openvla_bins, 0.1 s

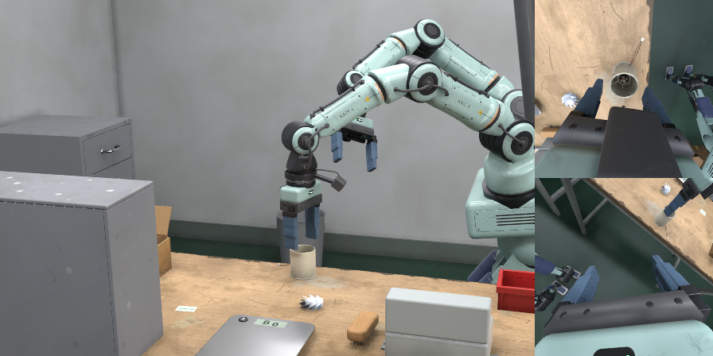R 221 -42 1993, -1 90 -43, -87 -22 -44, 94. L 76 132 1731, 3 97 25, 58 -22 79, 72. Camera 652, -3 -97 -25

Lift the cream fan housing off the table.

128 128 128 128 128 128 255 128 133 130 128 128 128 180
